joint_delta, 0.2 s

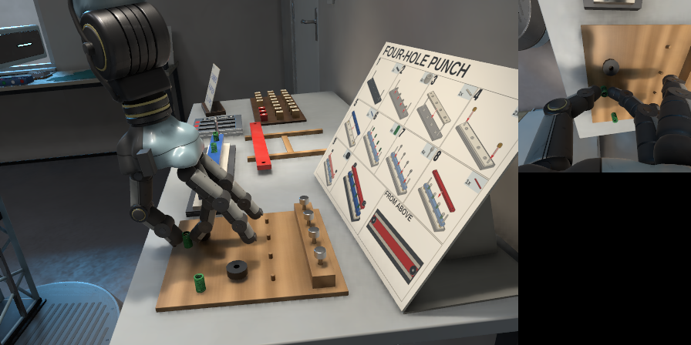R joints 29 49 -1 111 16 15 -45, 614 -298 51, 11 0 -99, 99 0 11, 9, tips 0 -18 176, 30 105 172, 0 15 178, -30 97 175. Torso joints 590. Base. Camera 768 -801 360, -7 91 -40, 100 4 -8

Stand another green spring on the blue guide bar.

R498488497503498510502491t500505499i500500500m500492497r500497501 B500500500
